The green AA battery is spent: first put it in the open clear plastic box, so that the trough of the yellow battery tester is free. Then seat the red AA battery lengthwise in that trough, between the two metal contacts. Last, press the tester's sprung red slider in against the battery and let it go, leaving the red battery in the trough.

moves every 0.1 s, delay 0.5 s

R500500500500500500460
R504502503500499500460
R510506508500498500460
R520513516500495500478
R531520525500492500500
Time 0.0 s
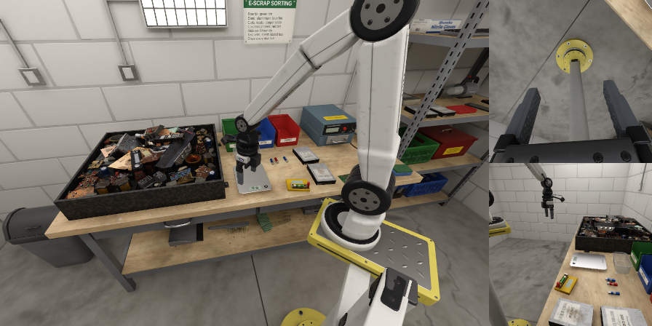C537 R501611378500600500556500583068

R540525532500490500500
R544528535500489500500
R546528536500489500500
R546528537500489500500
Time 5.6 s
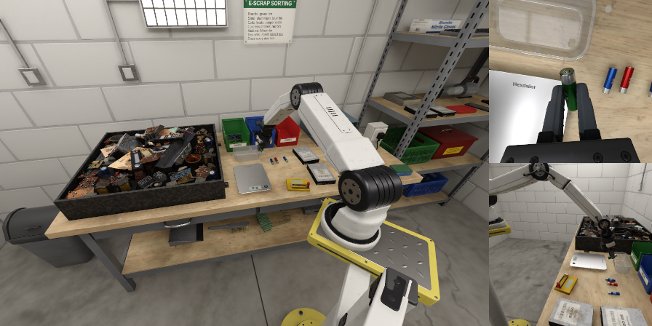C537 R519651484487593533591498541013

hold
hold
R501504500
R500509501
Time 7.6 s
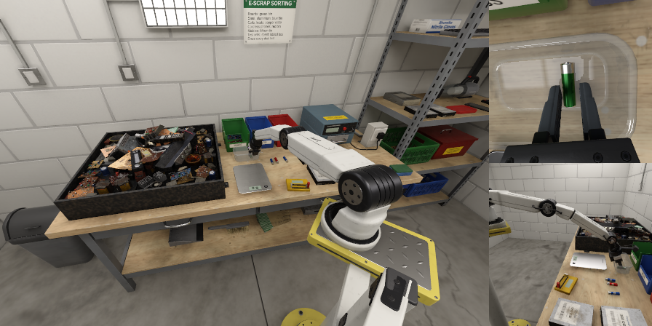C537 R510671497485590540597507522019

R501492499
R501483498
R504471497499500500500
R511464495497500499500
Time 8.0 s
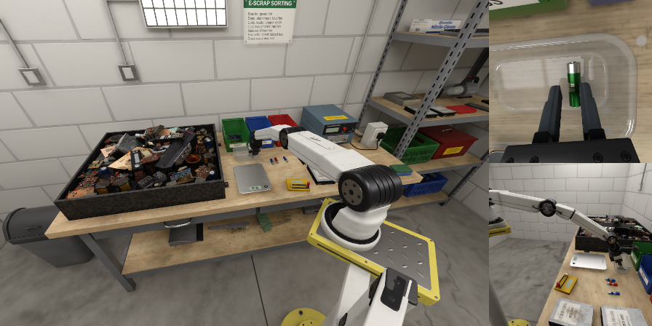C537 R510671497485590540597507522019

R526469492493501497500
R541482488489501496500
R553496486486501494500
R558505485485502494500
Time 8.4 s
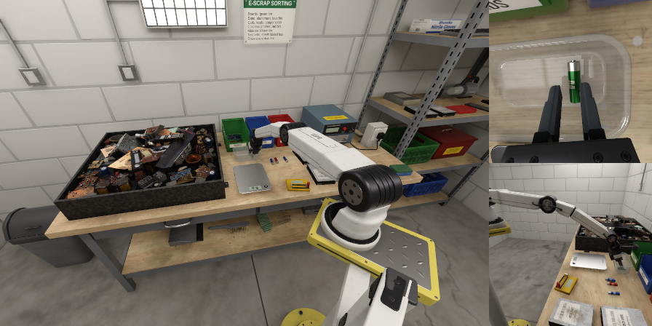C537 R510667496484590540597507522019

R556513486486502494500
R548517488488501494500
R531517492491501496500
R516513496495501498500
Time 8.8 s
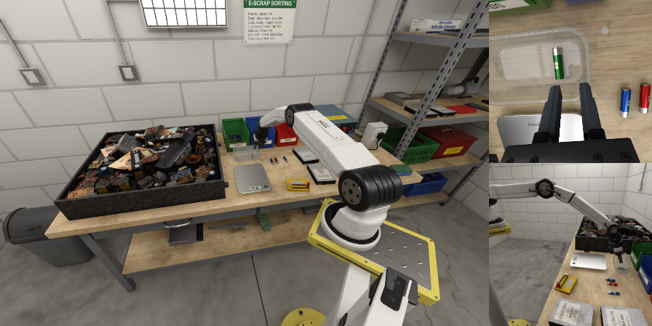C537 R520656493488594532598505521019

R506507499
hold
R500501500
hold
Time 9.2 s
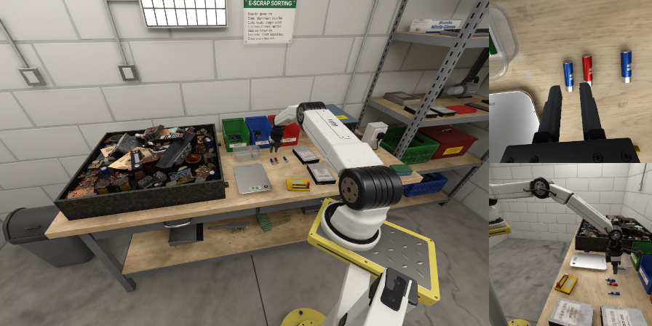C537 R543660487497599513598501518019

hold
R500504500
R500509500
R500516501
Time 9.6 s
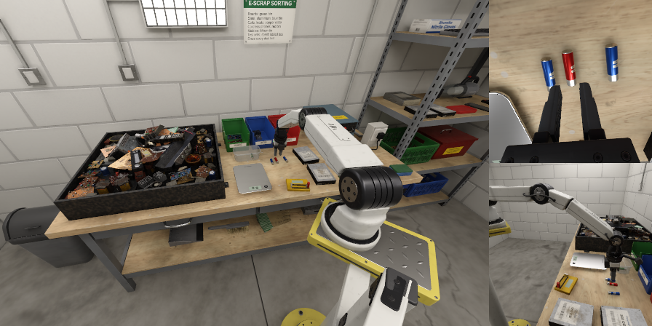C537 R547663486499600508599500517019

R499520502
R499520502
R499516502
R500511501
R500507500
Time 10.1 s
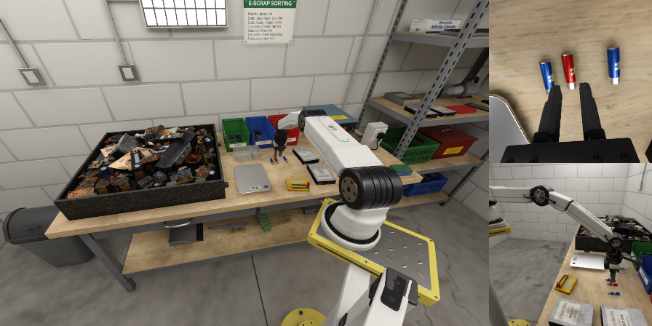C537 R547666486499600508599500517019

hold
hold
R500499501500500500481
hold
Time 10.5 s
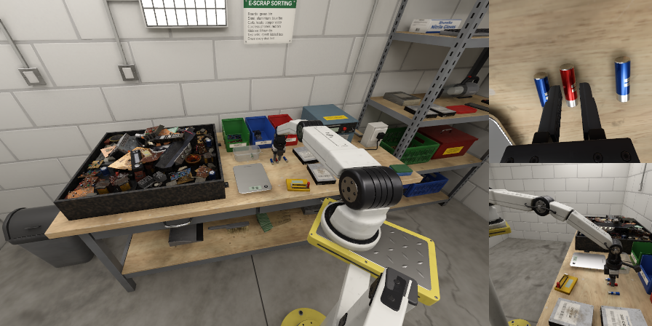C537 R547674487499600508599500517019

R500500500
hold
hold
hold
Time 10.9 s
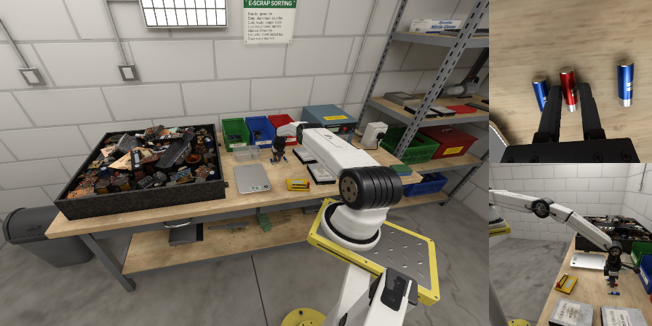C537 R547675487499600508599500517019

hold
hold
R500494500
R501488498
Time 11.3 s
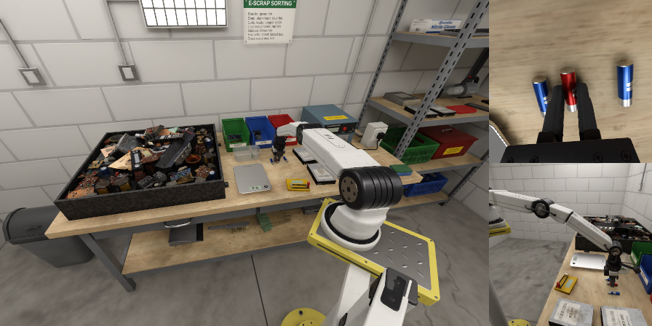C537 R547675487499600508599500517013

R502480493500496500500
R504476487500492500500
R507476480500488500500
R510481473499483499500
R511485468499479499500
R512488464499476500500
R514490458499472500500
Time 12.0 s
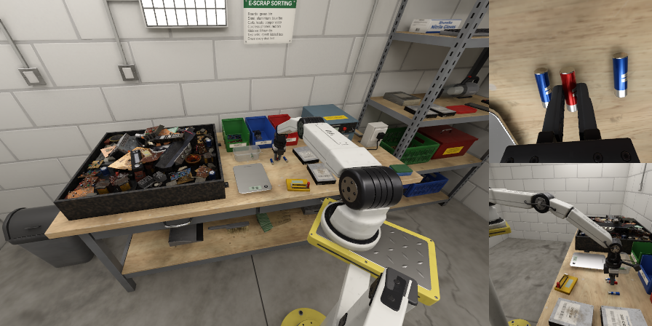C537 R547670486498600508598500519013

R516492453499468500500
R517495449499465500500
R518498447499464500500
R518501447499464500500
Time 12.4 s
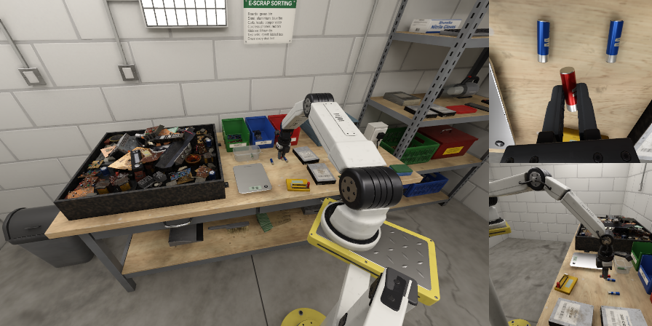C537 R551662475497600508591499542013

R517505449500465501500
R515507453500468501500
R512506464500475501500
R508504478500483500500
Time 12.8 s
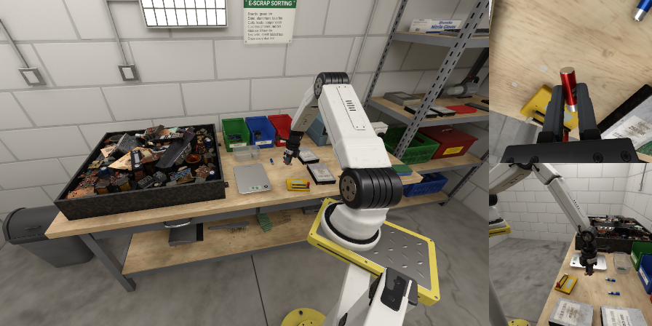C537 R557658457494600505564500577013

R504502490500492500500
R501501497
hold
hold
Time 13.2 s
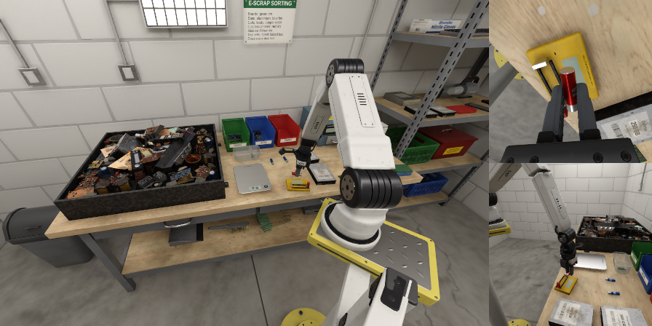C537 R564660435492600501520500598013

R499506500
R499513500
R498519500
R498521500
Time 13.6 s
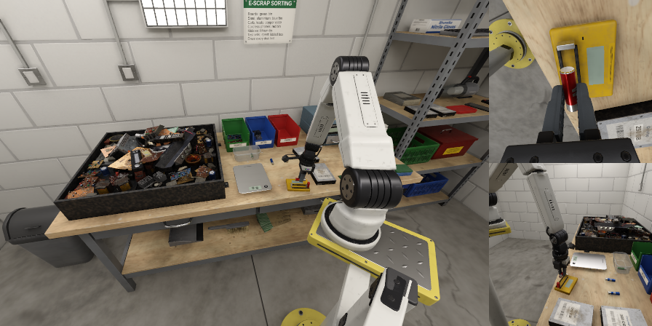C537 R566661429491600500505500600013

R499517500
R500510500500500500511
R500504500
R500501500
hold
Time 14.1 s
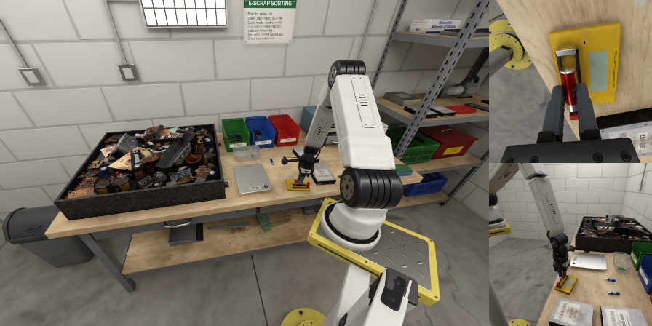C537 R566665429491600500505500600013

hold
hold
R505497500500500499500
R511495500500500498500
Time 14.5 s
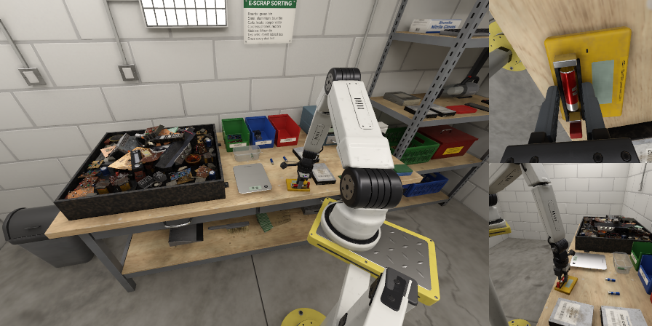C537 R566670429491600500505500600024

R520493499500500496500
R525493499500500494500
R523496499500500495500
R517498499500500497500
R509499500500500498500
hold
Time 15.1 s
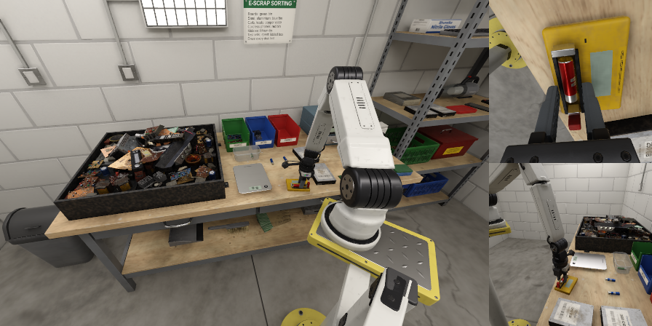C537 R569669429493600500505500600024

hold
R499500500500500500476
hold
hold
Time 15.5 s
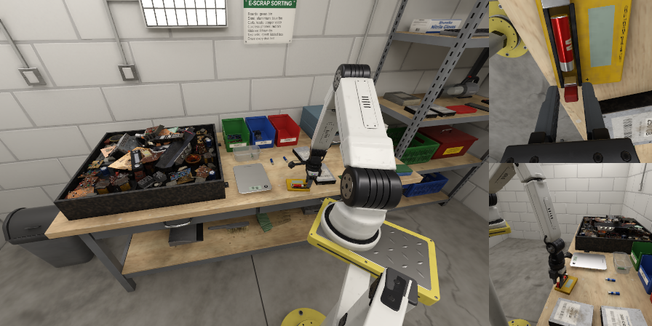C537 R577667429499600500505500600024

hold
hold
hold
R498501500
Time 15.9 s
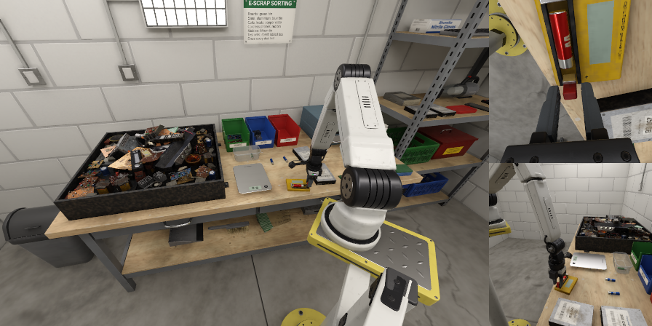C537 R577667429500600500505500600013

R494502500
R490502500
R489503500
R490503500
R492503500
R495503500
hold
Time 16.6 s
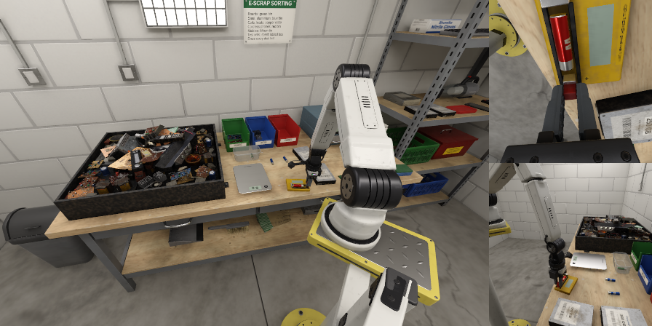C537 R576667429500600500505500600013

hold
R499503500500500500513
hold
hold
